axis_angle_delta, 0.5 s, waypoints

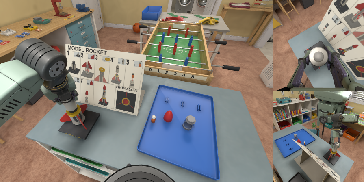R 547 295 184, 33 31 -89, 68 -73 0, 42. Base. Head 3 45. Camera 237 5 549, 70 4 -71, 6 -100 0

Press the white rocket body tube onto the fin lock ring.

position: 0.0 -0.1 -1.2; rotation: -0.93 0.31 -0.18 0.6; gripper: 3.0
base: 0.0 0.0 0.0
head: -0.1 0.0
